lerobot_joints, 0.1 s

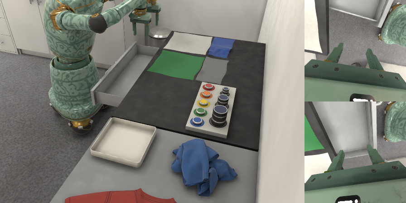R joints 123 24 -81 92 -127 129 -68, 585 -92 863, 0 -1 -100, -100 -1 0, 64. L joints 119 23 -75 92 146 -136 32, 584 88 863, 0 1 -100, -100 0 0, 65. Torso joints 82. Base. Camera 1151 -1526 1553, -26 75 -61, 95 33 0
{"right_j1.pos": 123.2, "right_j2.pos": 24.1, "right_j3.pos": -81.1, "right_j4.pos": 91.7, "right_j5.pos": -127.4, "right_j6.pos": 128.6, "right_j7.pos": -67.5, "right_grip.pos": 58, "left_j1.pos": 118.7, "left_j2.pos": 22.7, "left_j3.pos": -75.0, "left_j4.pos": 91.6, "left_j5.pos": 145.9, "left_j6.pos": -136.1, "left_j7.pos": 31.6, "left_grip.pos": 59, "t1.pos": 82.0, "forward.pos": 0.0, "left.pos": 0.0, "turn_left.pos": 0.0}

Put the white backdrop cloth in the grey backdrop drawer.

{"right_j1.pos": 123.2, "right_j2.pos": 24.1, "right_j3.pos": -81.1, "right_j4.pos": 91.8, "right_j5.pos": -127.4, "right_j6.pos": 128.6, "right_j7.pos": -67.5, "right_grip.pos": 58, "left_j1.pos": 118.8, "left_j2.pos": 22.6, "left_j3.pos": -75.1, "left_j4.pos": 91.6, "left_j5.pos": 145.9, "left_j6.pos": -136.1, "left_j7.pos": 31.6, "left_grip.pos": 59, "t1.pos": 82.0, "forward.pos": 11.5, "left.pos": 4.6, "turn_left.pos": 0.0}
